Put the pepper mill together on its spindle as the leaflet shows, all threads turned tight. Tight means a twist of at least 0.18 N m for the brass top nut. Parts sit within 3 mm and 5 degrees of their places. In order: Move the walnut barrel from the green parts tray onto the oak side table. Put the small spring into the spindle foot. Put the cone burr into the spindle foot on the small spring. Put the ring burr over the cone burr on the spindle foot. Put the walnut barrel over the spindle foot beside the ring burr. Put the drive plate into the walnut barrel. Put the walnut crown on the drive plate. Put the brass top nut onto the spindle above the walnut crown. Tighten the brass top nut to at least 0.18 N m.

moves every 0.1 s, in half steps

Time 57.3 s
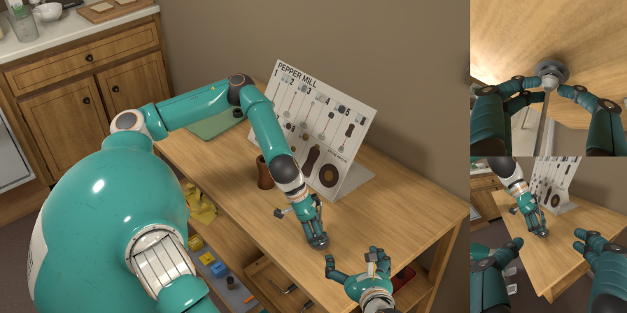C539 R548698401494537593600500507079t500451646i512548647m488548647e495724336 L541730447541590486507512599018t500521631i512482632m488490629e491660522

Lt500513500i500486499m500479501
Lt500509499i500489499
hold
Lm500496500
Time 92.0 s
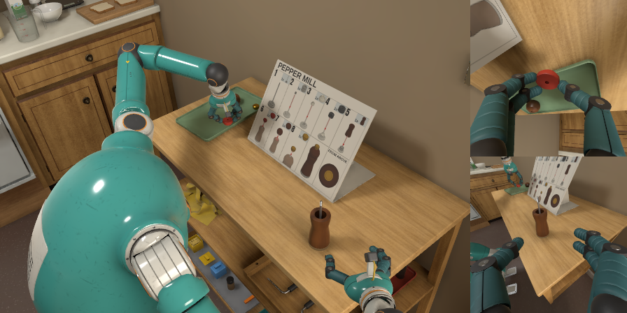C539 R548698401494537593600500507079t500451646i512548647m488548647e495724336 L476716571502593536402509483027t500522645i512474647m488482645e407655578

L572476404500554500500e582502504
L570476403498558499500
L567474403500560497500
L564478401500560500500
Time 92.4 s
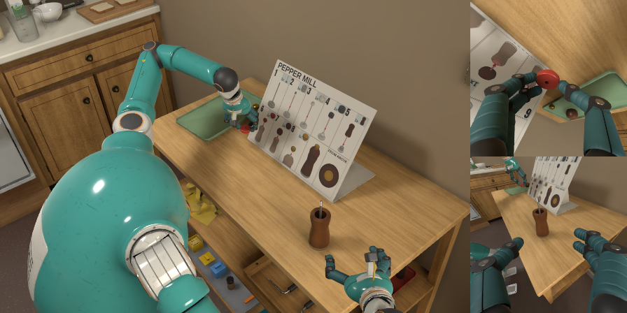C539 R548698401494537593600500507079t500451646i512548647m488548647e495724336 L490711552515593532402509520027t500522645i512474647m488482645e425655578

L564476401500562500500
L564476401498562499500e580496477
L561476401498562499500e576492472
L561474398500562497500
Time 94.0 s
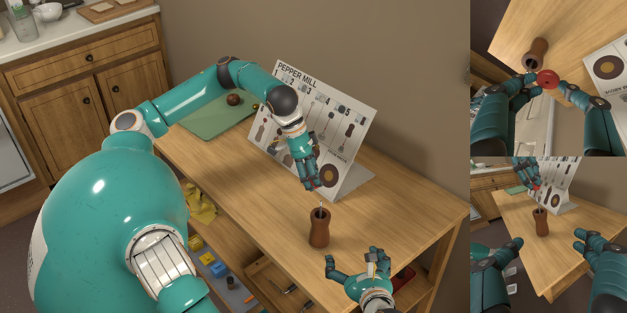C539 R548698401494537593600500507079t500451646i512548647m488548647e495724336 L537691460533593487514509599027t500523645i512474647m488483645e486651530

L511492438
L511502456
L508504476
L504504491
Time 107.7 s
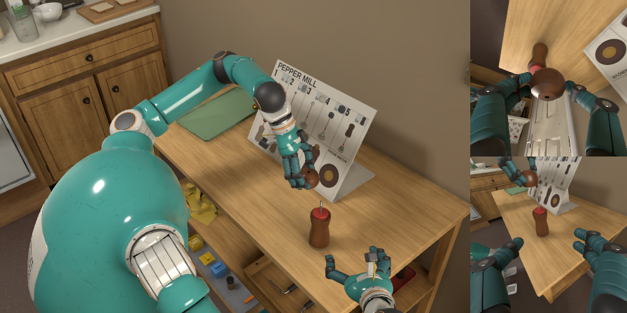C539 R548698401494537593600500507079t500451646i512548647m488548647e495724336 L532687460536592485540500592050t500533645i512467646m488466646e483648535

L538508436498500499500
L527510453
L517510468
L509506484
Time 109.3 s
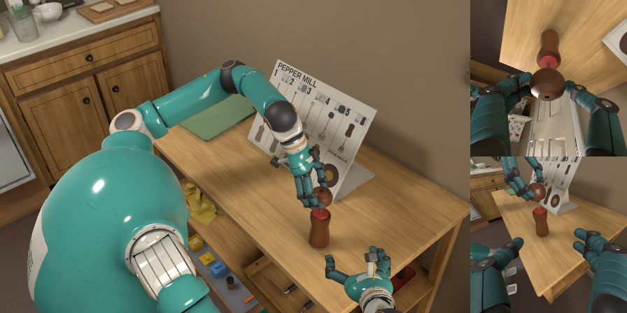C539 R548698401494537593600500507079t500451646i512548647m488548647e495724336 L539693448538591484540500592050t500533645i512467646m488466646e488651525

L500508500
L500510500
L500510500
L500508500
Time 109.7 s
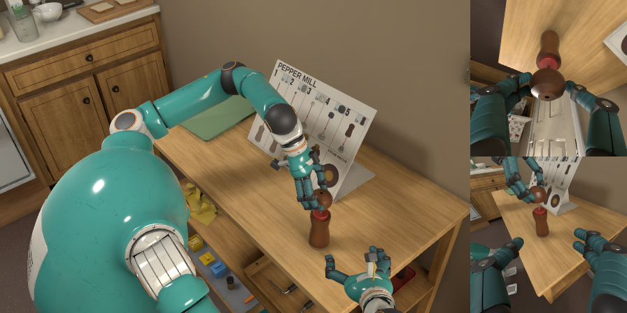C539 R548698401494537593600500507079t500451646i512548647m488548647e495724336 L539695448538591484540500592050t500533645i512467646m488466646e488652525

L500508500
L500508500
L500506500
hold
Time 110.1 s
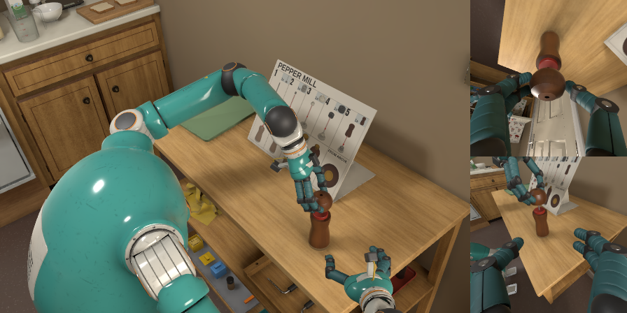C539 R548698401494537593600500507079t500451646i512548647m488548647e495724336 L539696448538591484540500592050t500533645i512467646m488466646e488652525

hold
hold
L500512500
L500524500
L500530500
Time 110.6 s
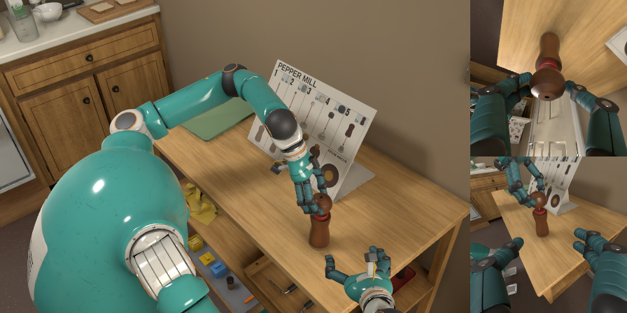C539 R548698401494537593600500507079t500451646i512548647m488548647e495724336 L539699448538591484540500592050t500533645i512467646m488466646e489654525

L500528500
L498522499
L498516499
L500508500
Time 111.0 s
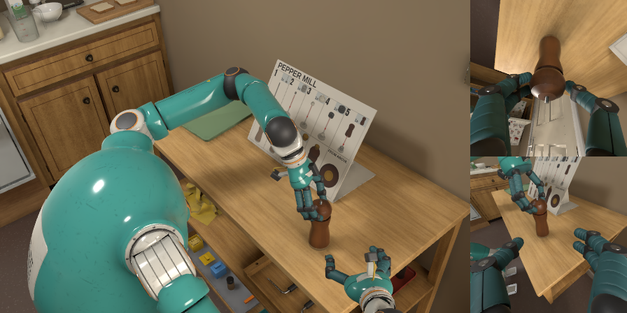C539 R548698401494537593600500507079t500451646i512548647m488548647e495724336 L539704448538591484540500592050t500533645i512467646m488466646e489657526

hold
hold
Lt500493499i500505500m500506499
Lt500499500i500501500m500501500
Lt500502500i500498500m500498500
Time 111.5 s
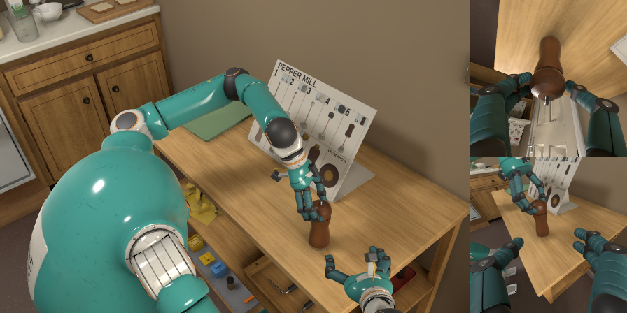C539 R548698401494537593600500507079t500451646i512548647m488548647e495724336 L539704448538591484540500592051t500534645i512467647m488465646e489657526

Lt500503500i500497500m500497500
Lt500503500i500496500m500496500
Lt500506500i500494500m500494500
Lm500496500
hold
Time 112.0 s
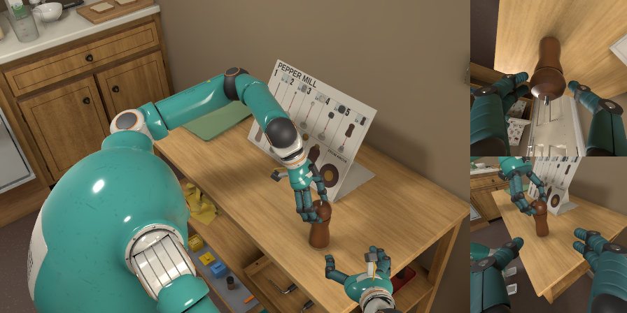C539 R548698401494537593600500507079t500451646i512548647m488548647e495724336 L539704448538591484540500592064t500541645i512460646m488459646e489657526

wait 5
L500498500
L499490502
L495474504
L491450506e489466504
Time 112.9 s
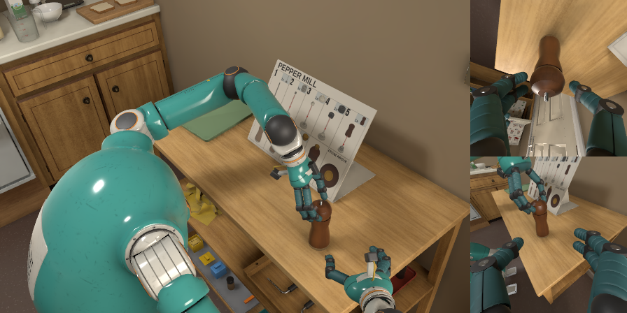C539 R548698401494537593600500507079t500451646i512548647m488548647e495724336 L538702448538591484540500592065t500541645i512459646m488459646e489656526

L483424510
L470408523
L455404541
L441410559500494503500
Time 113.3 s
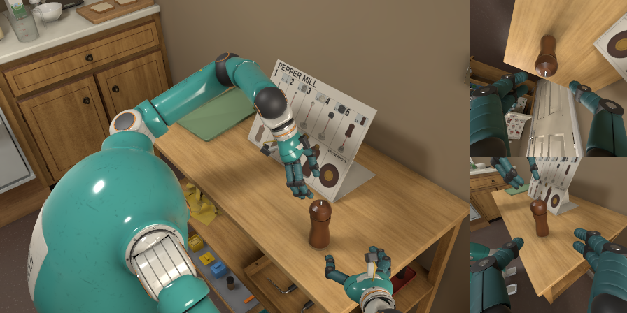C539 R548698401494537593600500507079t500451646i512548647m488548647e495724336 L532683453538591483540500592065t500541645i512459646m488459646e484646530

L439420569500484510500e455452547
L439428579501472518500e452450541
L440438585503460527500
L442448594503450532500
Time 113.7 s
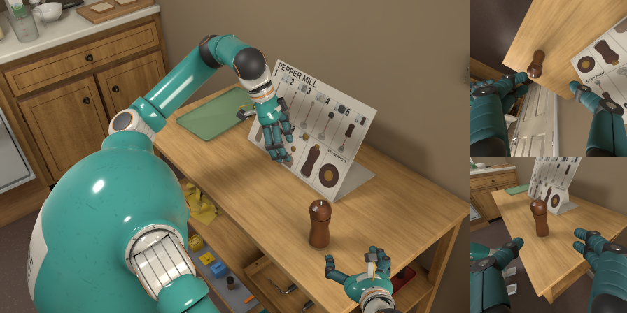C539 R548698401494537593600500507079t500451646i512548647m488548647e495724336 L518667470530595490521504598065t500541645i512459646m488459646e474636540

L449458602504446535500
L453468610503442537500e453480540
L458478613504438538500e443474540
L462486619502434531500e437484548
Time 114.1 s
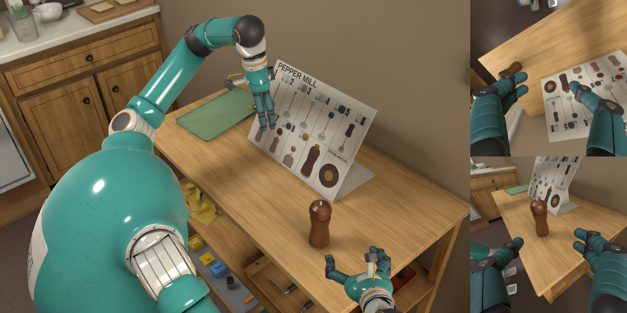C539 R548698401494537593600500507079t500451646i512548647m488548647e495724336 L506660493507600499477503597065t500541645i512459646m488459646e463631549

L465496621500432517500e432504561
L469504622501430506500e427514565
L469508622502428501500e423518560
L472512621502426501500e423522553
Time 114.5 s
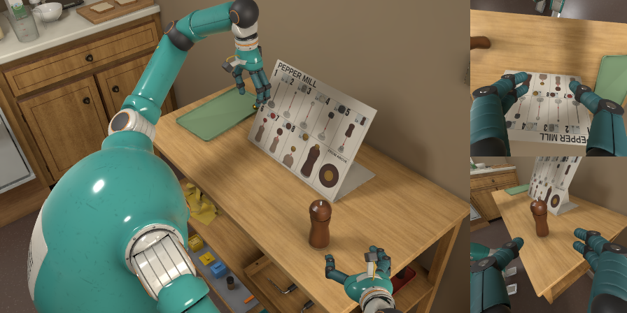C539 R548698401494537593600500507079t500451646i512548647m488548647e495724336 L498660519500600499431501572065t500541645i512459646m488459646e447633562

L478516620500426500500e427524545
L482522621500426500500e431524539
L484528622500426500500
L488532620502428501500
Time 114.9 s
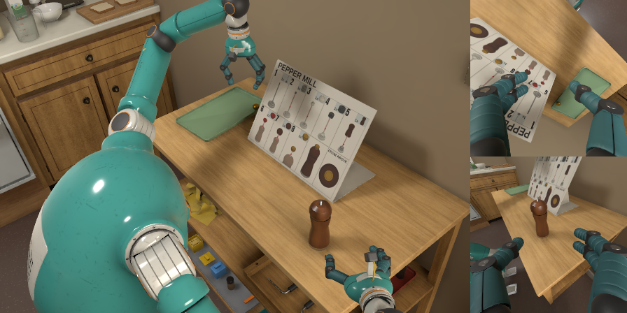C539 R548698401494537593600500507079t500451646i512548647m488548647e495724336 L493665545500600499403501525065t500541645i512459646m488459646e431639571

L490536620502426501500
R499504504 L496542616500430500500
R495508514 L498550616500432500500
R491516526 L504558612500434500500
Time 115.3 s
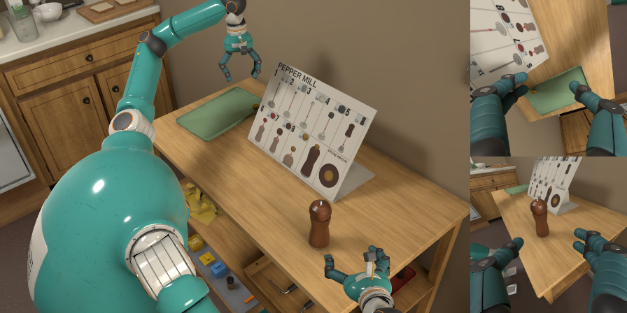C539 R547699402494537593600500507079t500451646i512548647m488548647e495725336 L490674571500600499404500472065t500541645i512459646m488459646e423645575

R488524536 L510564610500434500500
R485532544 L517570605501440498500
R483534550 L520576600501444498500e510512503
R483536552 L522582594500448500500
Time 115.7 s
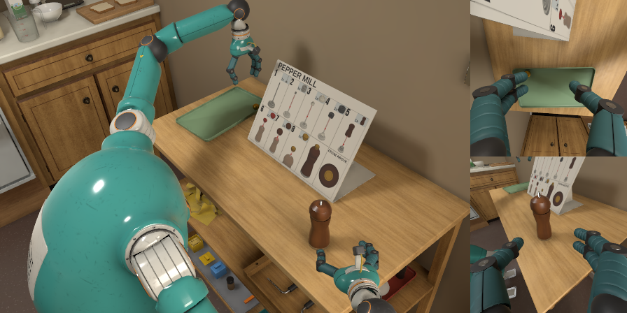C539 R544705411494537593600500507079t500451646i512548647m488548647e492730339 L492689594500600499427499432065t500541645i512459646m488459646e423649576

R483536552 L526586586500452500500
R483534550 L527594577501464498500
R484532545 L527596567501480498500
R486528539 L520590550501492498500
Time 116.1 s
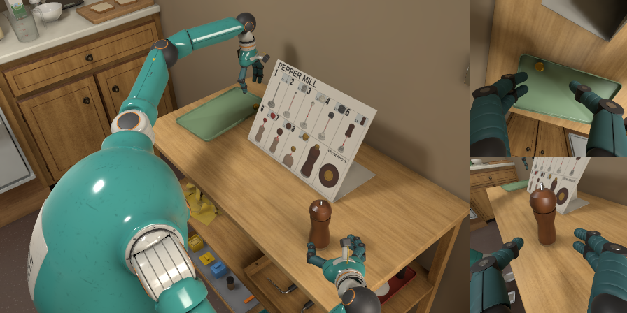C539 R540712422493537593600500507079t500451646i512548647m488548647e490735343 L496709611499600499448499414065t500541645i512459646m488459646e432655576

R489524534 L513582527
R490518527 L507568510
R493512520 L506552502
R496508512 L503534500
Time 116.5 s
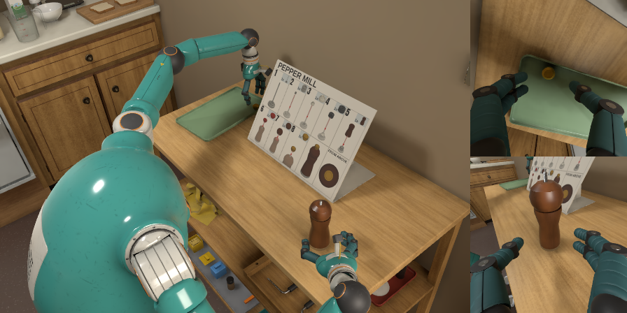C539 R538716428494537593600500507079t500451646i512548647m488548647e488738345 L498722615500600500449500414065t500541645i512459646m488459646e435661577

hold
hold
hold
hold
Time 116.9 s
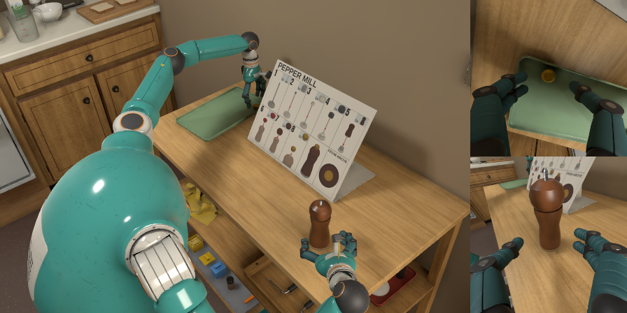C539 R538717429494537593600500507079t500451646i512548647m488548647e488738346 L498725615500600500449500414065t500541645i512459646m488459646e435661577

R498504509t500505500i500496500m500496500 L502506497t500496500i500504500m500504500
R498508519t500506500i500495500m500495500 L503514492t500488500i500512500m500512500
R499510529i500495500m500495500 L502520494i500512500m500512500
R499514534498500499500i500495500m500495500 L501522498t500488500i500512500m500512500
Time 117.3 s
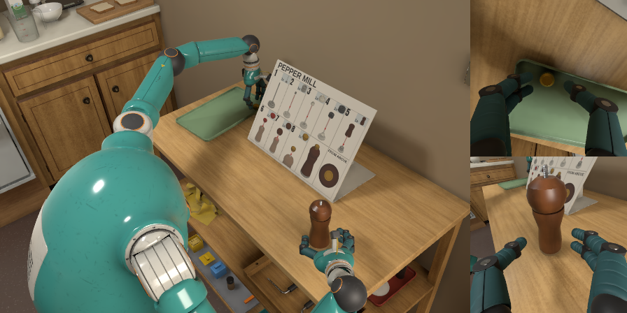C539 R538719433494537593600500507070t500456646i512543647m488543647e488739347 L498728614500600500449500414045t500531645i512469647m488469647e435662577

R500516537t500499500i500499500m500499500 L501520498t500496500i500503500m500503500
R498514536t500509499i500493499m500493499 L501516498t500485496i500512497m500512497
R497512530t500503500i500497500m500497500 L500512500t500497499i500503499m500503499
R498510526t500511499i500491499m500491499 L500510500t500486496i500512497m500512497
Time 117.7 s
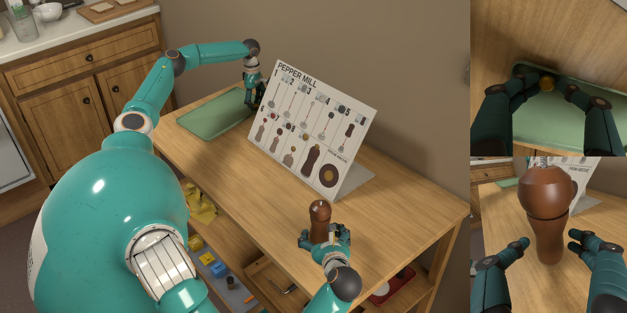C539 R537722441494537593600500507060t500461645i512538646m488538646e490741351 L498732614500600500449500414027t500521643i512478645m488477645e435663578

R498508519t500499500i500500501m500500501 Lt500505503i500497502m500498502
R499504512e500506513 Li500497502
R499502504 Lt500509503i500494502m500495502
Ri500502500m500502500 Lt500504500i500498500
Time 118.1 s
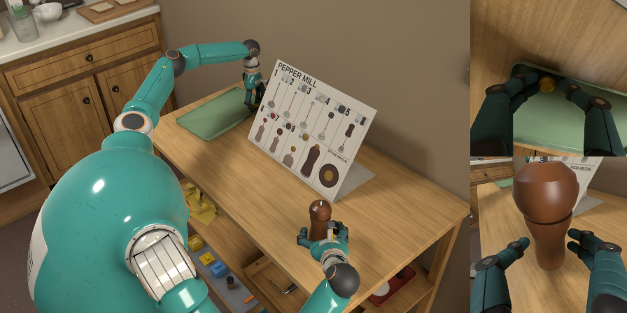C539 R537722443494537593600500507060t500461645i512538647m488538647e490742353 L499732614500600500449500414032t500525646i512476647m488476647e435663578

Lt500501500i500499500
hold
Rt500504501i500496500m500496500 Lt500496500i500504500m500504500
Rt500512501i500488500m500488500 Lt500489500i500510500m500510500
Rt500512500i500488500m500488500 Lt500496499i500503499m500503499
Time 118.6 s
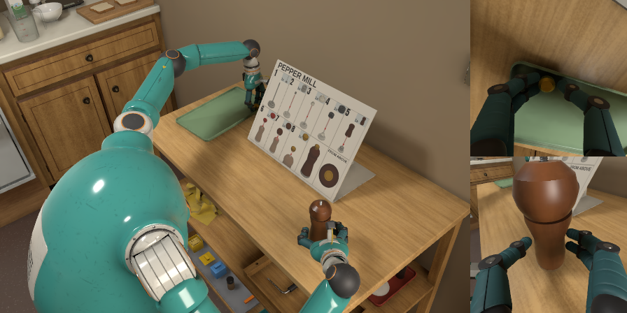C539 R537722443494537593600500507049t500467646i512533647m488533647e490742353 L499732614500600500449500414023t500520646i512480647m488481647e435664578

Rt500512500i500488500m500488500 Lt500497500i500502500m500503500
Rt500502499i500500499m500498499 Lt500498500i500501500m500502500
Rt500508497i500497498m500494498 Lt500492498i500506499m500507499
Rt500514495i500493497m500489496 Lt500486495i500510497m500510497
Ri500492498 Li500510497m500510496
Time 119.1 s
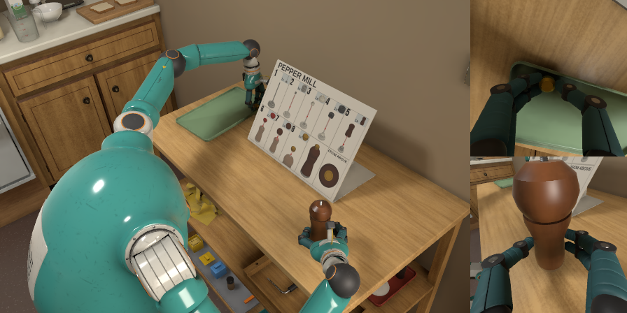C539 R537722443494537593600500507043t500470645i512529646m488532647e490742353 L499732614500600500449500414018t500517645i512482646m488483647e435664578

Rt500515496i500489498m500485497 L500496500t500488495m500510496
L500482500i500510497
L498460499i500509497
R500502500 L496430495
